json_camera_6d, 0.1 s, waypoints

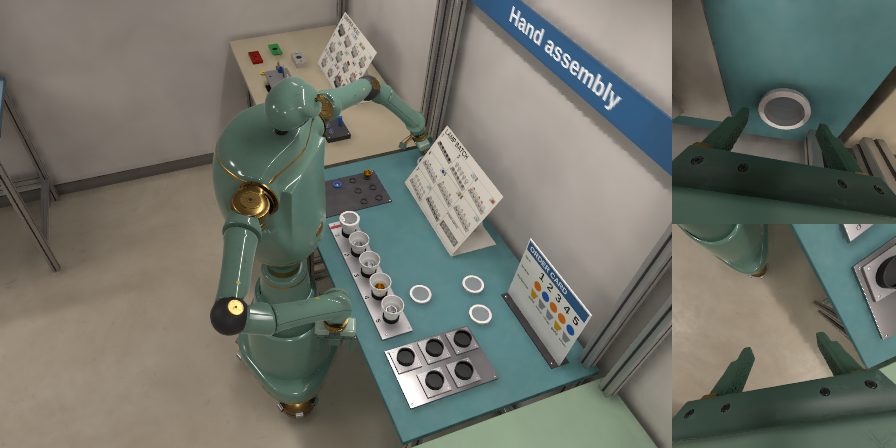R -4 354 1572, -2 68 74, 100 5 -2, 85. L 386 -289 2331, 32 58 75, -25 -71 66, 91. Base. Camera 1547, 2 -68 -73
{"right": {"position": [-0.004, 0.354, 1.572], "rotation": [0.049, -0.734, 0.678, 0.998, 0.052, -0.016], "gripper": 0.085}, "left": {"position": [0.386, -0.289, 2.331], "rotation": [-0.914, 0.396, 0.088, -0.245, -0.711, 0.659], "gripper": 0.091}, "base": [0.000, 0.000, 0.000]}

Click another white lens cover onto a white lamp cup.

{"right": {"position": [-0.004, 0.354, 1.572], "rotation": [0.060, -0.736, 0.674, 0.998, 0.057, -0.026], "gripper": 0.085}, "left": {"position": [0.388, -0.274, 2.349], "rotation": [-0.914, 0.396, 0.087, -0.245, -0.711, 0.659], "gripper": 0.091}, "base": [0.000, 0.000, 0.000]}
